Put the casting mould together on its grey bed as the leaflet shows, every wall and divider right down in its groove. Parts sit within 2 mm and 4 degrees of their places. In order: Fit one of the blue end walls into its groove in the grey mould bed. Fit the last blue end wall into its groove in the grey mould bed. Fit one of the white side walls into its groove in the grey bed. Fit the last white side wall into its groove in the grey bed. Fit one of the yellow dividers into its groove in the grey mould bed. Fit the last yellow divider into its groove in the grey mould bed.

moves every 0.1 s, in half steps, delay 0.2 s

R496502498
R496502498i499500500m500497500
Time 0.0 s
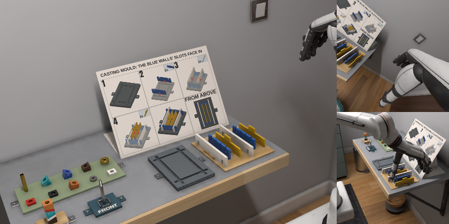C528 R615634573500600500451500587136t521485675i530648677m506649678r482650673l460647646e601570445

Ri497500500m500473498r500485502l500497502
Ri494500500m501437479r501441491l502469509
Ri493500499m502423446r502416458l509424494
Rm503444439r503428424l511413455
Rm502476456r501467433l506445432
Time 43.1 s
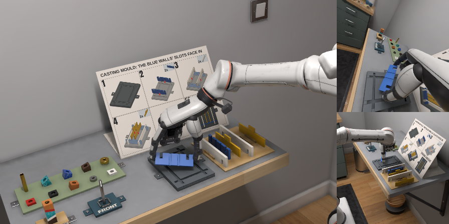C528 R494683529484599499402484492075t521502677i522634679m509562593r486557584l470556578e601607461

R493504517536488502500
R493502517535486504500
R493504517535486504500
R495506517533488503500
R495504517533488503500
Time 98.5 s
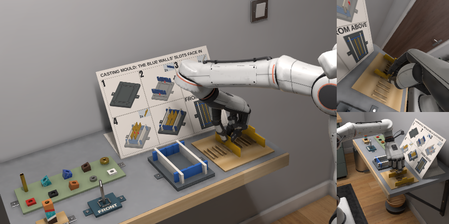C528 R537686556500600500587500549000t521557676i534577678m508577678r486557585l470558576e587610470

Rl501499502
Rl501499502
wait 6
R498484499
R498466499
R497452497
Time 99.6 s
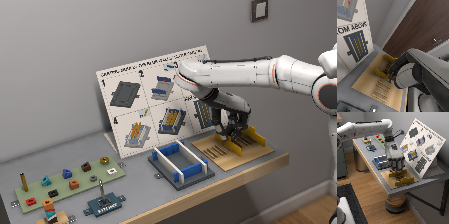C528 R537686556500600500587500549000t521557676i534577678m508577678r486558584l471555579e587609470

R490448493500500500500
R472454484
R451472473501500498500
R426488460
R408500450502500496500
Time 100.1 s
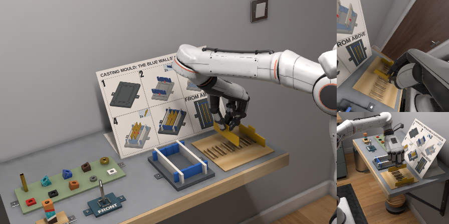C528 R533673554500600501587500549000t521557676i534577678m508577678r486558584l471555579e586610470

R401504447502500496500
R403504448502500496500
R410506451
R423508456
R443510469498500499500
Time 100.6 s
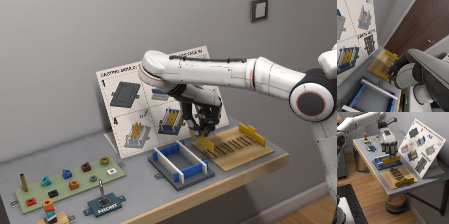C528 R510672541503600503587496549000t521557676i534577678m508577678r486558584l471555579e570615473

R465512481
R482510490
hold
hold
hold
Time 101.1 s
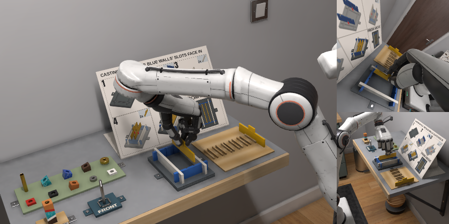C528 R500674535504600503587495549000t521557676i534577678m508577678r486558584l471555579e563619473

hold
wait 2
R496502498500498500500
hold
R496504500502498501500
R496504500
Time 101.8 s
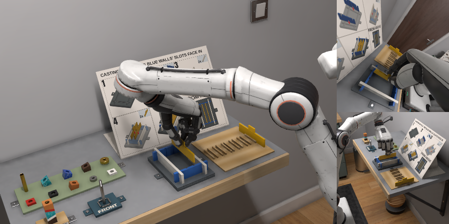C528 R500674535503600502587496549000t521557676i534577678m508577678r486558584l471555579e563619473

R496504498
R497506497
R497508497
R498508499
R498506499
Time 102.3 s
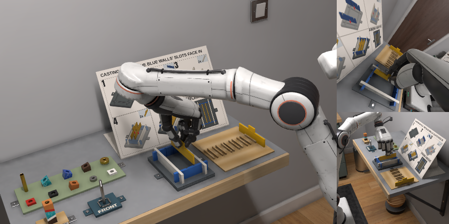C528 R499676535503600503587496550000t521557676i534577678m508577678r486558584l471555579e564618473

R498506499
R496506498
R496508498
R498510499
R498512499
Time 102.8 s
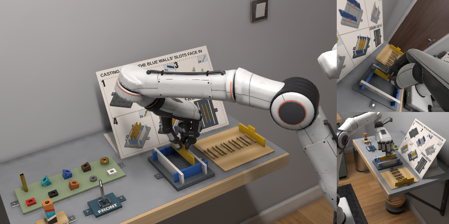C528 R499677535503600503587496550000t521557676i534577678m508577678r486558584l471555579e564618473

R498510499
R497510497
R497510497
R498512499
R498512499
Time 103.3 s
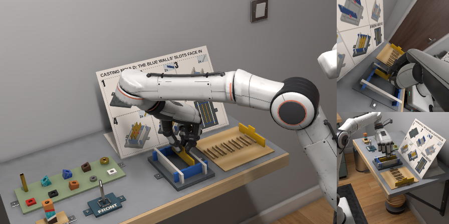C528 R499680535503600503587496550000t521557676i534577678m508577678r486558584l471555579e564618473

R498510499
R496510498
R498510499
R498510499
R498506499
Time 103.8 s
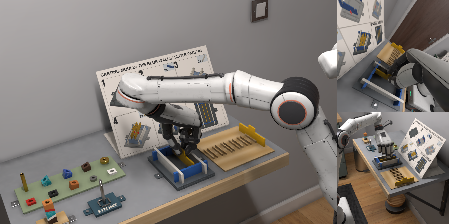C528 R499683535503600503587496550000t521557676i534577678m508577678r486558584l471555579e564618473

R496504498
hold
hold
hold
R499502497t501512496i499494498m500494497l500499501
Rt500499500i500499500m500499500l500500501
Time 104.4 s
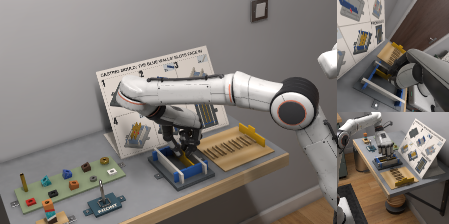C528 R499684535503600503587496550000t521557676i534577678m508577678r486558584l471555579e564618473

Ri500501500m500501500l500501500
Rt500499500i500502500m500502500l501501500
Rt500499500i500502500m500502500
Rt500498500i500503500m500503500
Rt500493500i500505500m500506500r500499503l500500502
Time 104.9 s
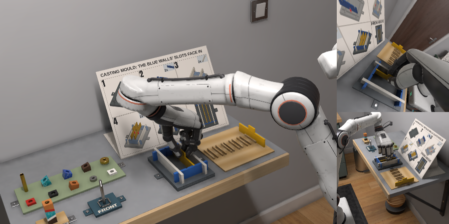C528 R500684535503600503587496550004t521554677i534580678m508580678r486558584l470555579e564618473

Rt500494500m500504500r500500505
Rt500496500r500500505l500500504
Rr500500506
R496496498i499500500r500500503l501500503
R496486498r499500503
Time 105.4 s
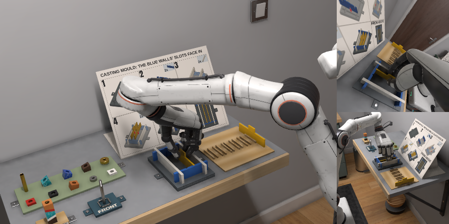C528 R500684535503600503587496550015t521548677i534585678m508585678r486557589l470555583e564618473

R498474499r499500503l500500501
R498464499
R498462499
R496470498
R496482498
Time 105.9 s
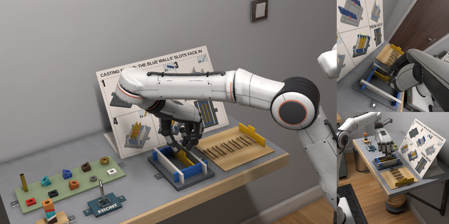C528 R500677535503600503587496550015t521548677i533585678m508584678r486557594l469555585e564618473

hold
hold
hold
Rt500498501i500503501m500500499
Rt500485503i500519504m499491492
Rt499463504i498541504m499476465
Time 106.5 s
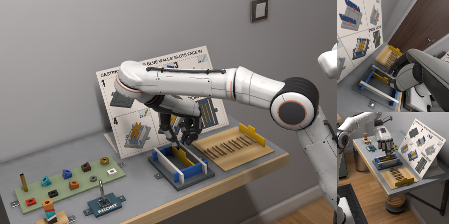C528 R499674535503600503587496550015t521548677i533585678m508584678r486557594l469555585e564618473

Rt500447500i494552499m500479444
Rt501454496i490543494m501489442
Rt501471494i492524494m501499467
Ri494509497m501500487
Rm500501495
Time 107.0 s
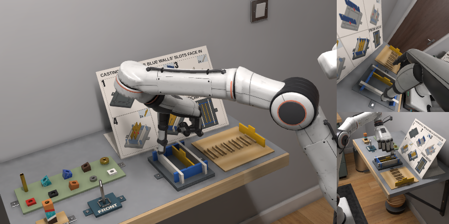C528 R499674535503600503587496550092t521490677i524646677m508561611r486557594l469555585e564618473

Rm500501496
Rt500499500
Ri500501500
hold
hold
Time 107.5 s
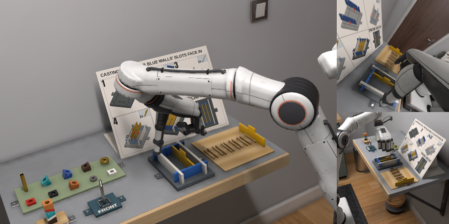C528 R499674535503600503587496550100t521484675i522648676m508562605r486557594l469555585e564618473

R507500505500494500500t500504501i499497501
R518500510498486499500t500509501i499493501
R530500515498476499500t500511501i500488501
R539500521500468500500t500514500i500488500
R544500523500466500500t500512500i500489500
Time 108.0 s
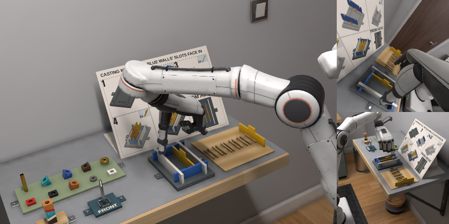C528 R503674538503600502581496559086t522493676i521639678m508562605r486557594l469555585e569615471

R546502524500466500500t500513500i500488500
R546502524502464501500t500514500i500487500
R546500524502464501500t500514500i500488500
R546500524500464500500t500512500i500488500
R546500524500464500500t500510500i500488500
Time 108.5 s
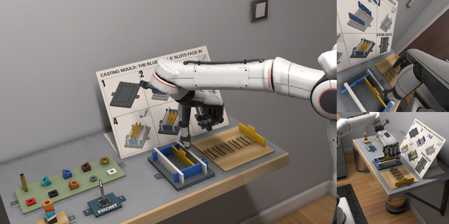C528 R516675545502600502557497582055t522514676i521619678m508562605r486557594l469555585e588609465

R548500525502464501500t500510500i500488500
R549500523502464501500t500509500i500488500
R549502523502464501500t500509500i500494500
R546502524502466501500t500509500i500495500
R548502525500466500500t500500499i500497500
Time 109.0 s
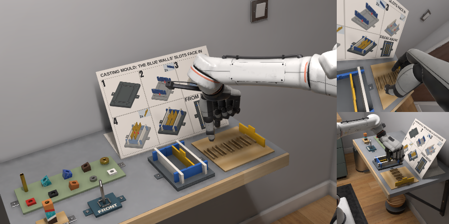C528 R529675552501600502525498597032t522529677i522602678m509561605r486557594l469555585e605607456

R546500524500464500500t501507499i501488498m500500498r500500497l501501498
R548500525502464501500t500502500i500497500m500501500r501500500l501500500
R548502525502464501500t500507500i500494499m500501499r500500499l501500499
R548502525502464501500t499498501i499503501m500500502r500500501l500500501
R545500526502466501500t499499500i499502500r500500501
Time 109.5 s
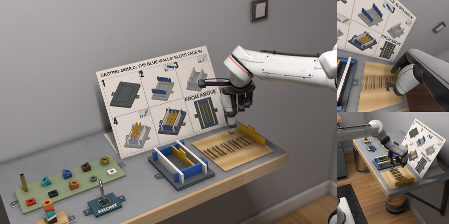C528 R542675559501600501491500600022t522536676i522596678m509562604r486557593l470555584e613608446

R546502524500466500500r500500501
R546502524500466500500
R542504524502468501500
R536508522502474501500
R524518515500482500500
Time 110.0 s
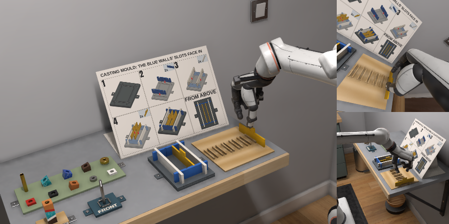C528 R555676566500600500459500591023t521535676i522598678m509561606r486557594l469556584e611608442

R513522505500490500500
R504516500
hold
R496502498500500500500
hold
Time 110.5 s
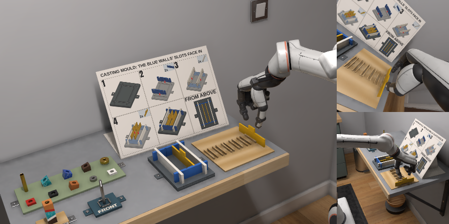C528 R559679569500600501451499587023t521535676i522598678m509561606r486557594l469556584e609608442

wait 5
R495504496
hold
hold
hold
R496516498501502498500
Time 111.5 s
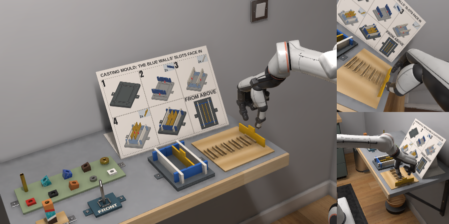C528 R559679568500600500451499587023t521535676i522598678m509561606r486557594l469556584e609608442

R496528498499504497500
R494532498
R496526498
R497518497
hold
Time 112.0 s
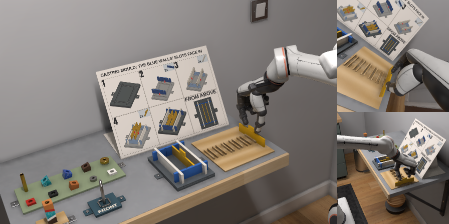C528 R558684568501600500452500588023t521535676i522598678m509561606r486557594l469556584e609608443

hold
R498500499
R498500499502500501500
R498502499
R498504499
hold
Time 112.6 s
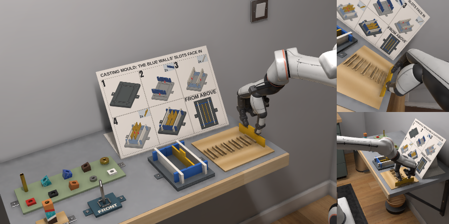C528 R559685569500600501452499588023t521535676i522598678m509561606r486557594l469556584e609608443

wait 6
Rt500505500i499496500
Rt500510500i500490500
Rt500511500i500489500
Rt500502500i500497500m500501499
Rt501505498i501494498m500500497r500500497l501500497
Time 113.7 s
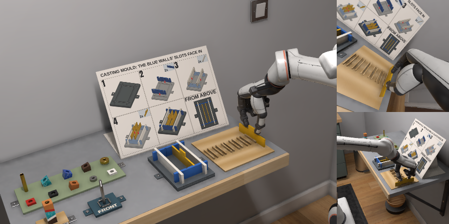C528 R559685569500600501452499588014t521541676i521592678m509561605r486557594l469556584e609608443

Rt502510497i502490496m500499495r500500496l501501496
Rt501511497m500500495r500500496
Rt501512497i501490497m500500495r500500496l501501496
Ri501490498m500500495r500500496
Rm500500496r500501496l501501497
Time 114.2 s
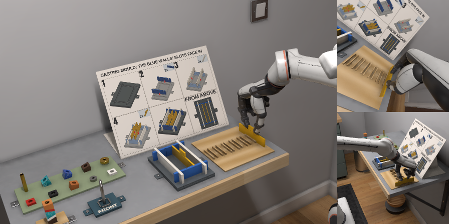C528 R559685569500600501452499588013t521542676i522590677m509562600r486557590l470556581e609608443

Rt501511498m500500496r500501496l500501497
Rl502499501
Rl501499501
hold
Rl502499501
